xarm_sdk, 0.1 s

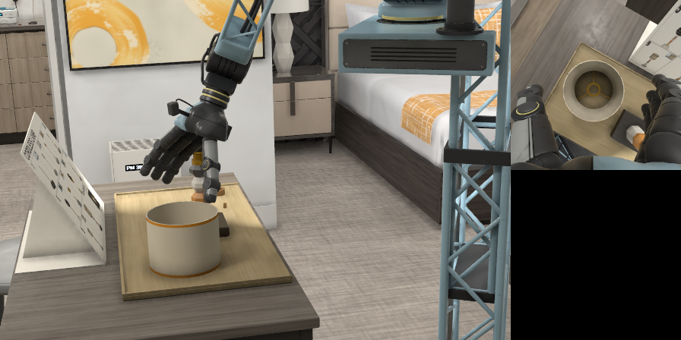R 475 360 186, 27 40 -88, 84 -55 0, 152, tips 0 -104 169, 30 102 171, 0 102 171, -30 102 171. Camera -217 1822 683, 33 -90 -28, -94 -33 -3
arm.set_servo_cartesian([474.9, 360.3, 186.3, 179.8, -28.9, 56.8])
arm.set_gripper_position(850)
arm.move_thumb(0.0, -103.9, 169.3)
arm.move_index(30.3, 101.6, 171.0)
arm.move_middle(0.0, 102.2, 171.1)
arm.move_ring(-30.3, 101.6, 170.9)

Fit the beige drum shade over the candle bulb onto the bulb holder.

arm.set_servo_cartesian([475.0, 360.6, 183.6, 179.8, -28.9, 56.8])
arm.move_thumb(0.0, -104.4, 169.0)
arm.move_index(30.3, 102.5, 170.8)
arm.move_middle(0.0, 102.1, 171.2)
arm.move_ring(-30.3, 102.5, 171.3)
